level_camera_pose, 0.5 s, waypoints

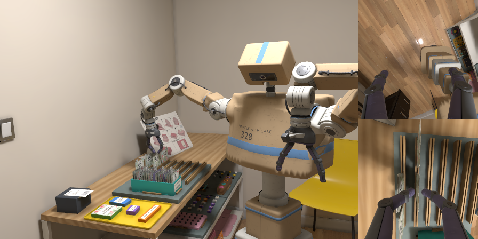R -159 521 1890, 13 98 12, 92 -8 -38, 14, tips 0 -15 146, 0 15 146. L 358 363 997, 0 100 0, -64 0 77, 126, tips 0 75 146, 0 -74 147. Base. Camera 659, -1 18 98, 100 5 0
R460630723513598512592492462014t500500500i500500500 L590591499500600500436500577126t500500500i500500500 B500500500

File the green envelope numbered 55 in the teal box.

R460632723513598513592493462005t500505500i500496500
